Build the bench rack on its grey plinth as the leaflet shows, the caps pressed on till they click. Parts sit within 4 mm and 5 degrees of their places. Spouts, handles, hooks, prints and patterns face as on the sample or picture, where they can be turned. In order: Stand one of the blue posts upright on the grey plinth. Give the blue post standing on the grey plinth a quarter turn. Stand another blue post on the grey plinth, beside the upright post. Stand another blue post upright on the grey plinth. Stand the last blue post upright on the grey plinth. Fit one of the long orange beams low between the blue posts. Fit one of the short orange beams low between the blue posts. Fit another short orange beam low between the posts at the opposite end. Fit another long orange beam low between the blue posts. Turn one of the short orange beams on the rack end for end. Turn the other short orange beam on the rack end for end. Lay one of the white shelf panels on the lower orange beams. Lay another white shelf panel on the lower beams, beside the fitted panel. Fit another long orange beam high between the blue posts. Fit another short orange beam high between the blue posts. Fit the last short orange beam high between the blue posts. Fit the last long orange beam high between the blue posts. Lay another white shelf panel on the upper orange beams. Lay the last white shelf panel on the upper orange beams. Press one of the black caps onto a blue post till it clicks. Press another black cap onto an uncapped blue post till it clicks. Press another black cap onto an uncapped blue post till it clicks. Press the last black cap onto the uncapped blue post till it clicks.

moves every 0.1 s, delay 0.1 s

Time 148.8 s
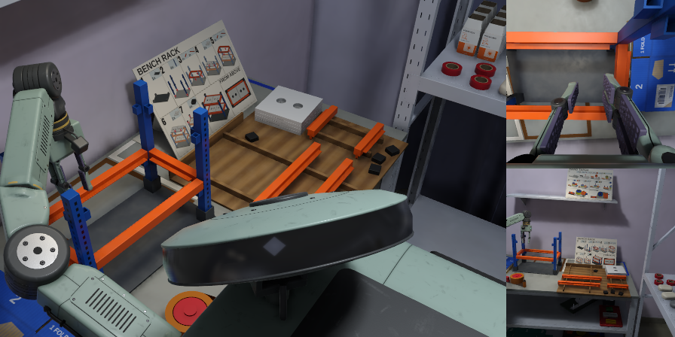C539 R410691474515598490440501420036e418662398

hold
R500500500
hold
hold
R499504498
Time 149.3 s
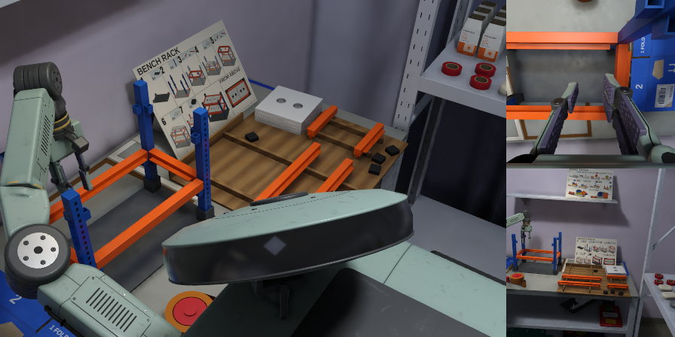C539 R410691475514598490440501420036e418662398

R497510496
R494518493
R492524491
R491529489
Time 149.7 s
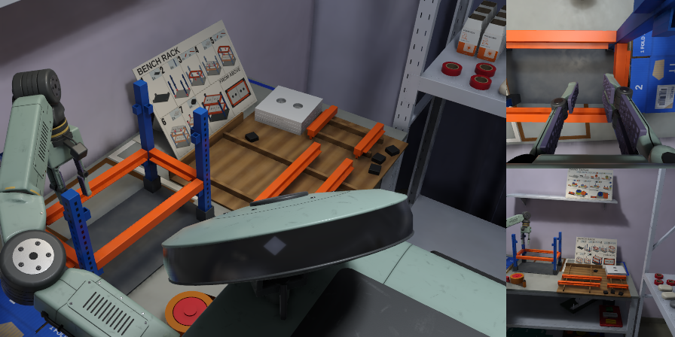C539 R409694473514598490440501420036e416664395

R490530487
R488524485
R486516483
R486510481
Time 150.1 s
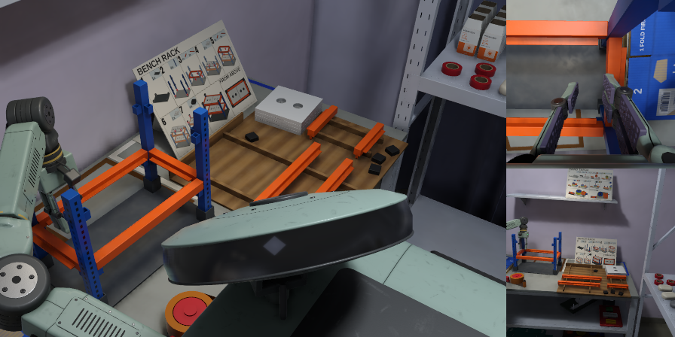C539 R404707467514598490440501420036e412670388

R487507482
R491510489
R495514495e499499493
R499514499e501495495
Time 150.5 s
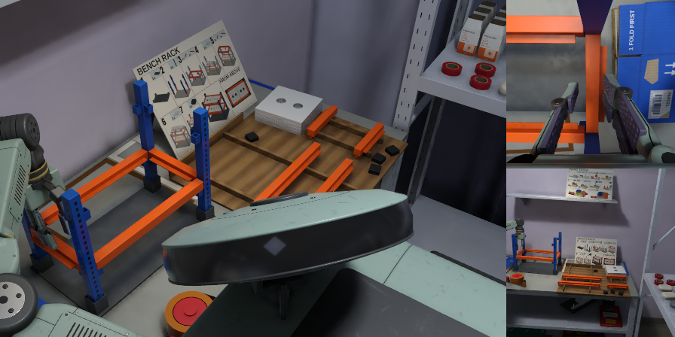C539 R399712460515598490440501420036e409673381

R500510499e501495497
R500505500
R500502500
hold
